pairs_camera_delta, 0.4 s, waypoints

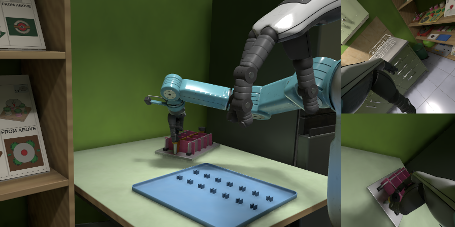R 18 87 1322, -3 98 18, 32 -16 93, 14, tips 15 26 124, 18 66 126, 6 45 62. L 118 -7 398, -2 98 18, 84 -8 54, 96, tips 15 12 123, 21 -106 124, 4 -106 125. Base. Camera 400, 3 -98 -18

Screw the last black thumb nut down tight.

R: position x=+0 y=+0 z=+0 grip=+8 thumb thumb_x=+1 thumb_y=-5 thumb_z=+0 index index_x=-3 index_y=+7 index_z=-1 middle middle_x=+0 middle_y=-1 middle_z=+6 | L: position x=+0 y=+0 z=+0 | base forward=+0 left=+0 turn_left=+0.0
